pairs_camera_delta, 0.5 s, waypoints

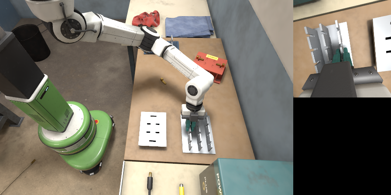R 204 143 825, 1 83 56, -100 -3 6, 12. Base. Camera 823, -3 -56 -83

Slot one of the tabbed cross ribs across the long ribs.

position x=-1 y=-13 z=-18 rotation rx=+0.0 ry=+0.1 rz=+0.0 grip=+8 | base forward=+0 left=+0 turn_left=+0.0
